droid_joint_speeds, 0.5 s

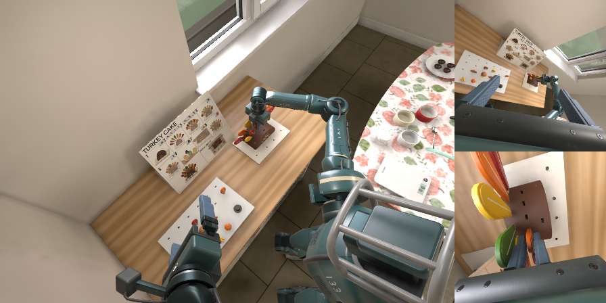R joints 94 102 -92 92 -90 91 -59, 298 -610 128, 1 0 -100, -75 66 -1, 15. L joints 130 8 -55 44 -68 95 -144, 449 -23 651, 22 -74 -63, -51 -64 57, 110. Torso joints 377. Base. Camera 338 65 1114, 9 -47 -88, -100 -4 -8

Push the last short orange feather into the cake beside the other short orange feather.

[0.01, 0.00, 0.06, 0.00, 0.00, 0.07, 0.00, 0.86, 0.00, 0.00, 0.00, 0.00, 0.00, 0.00, 0.00, 0.00, 0.000, 0.000, 0.000, 0.000]
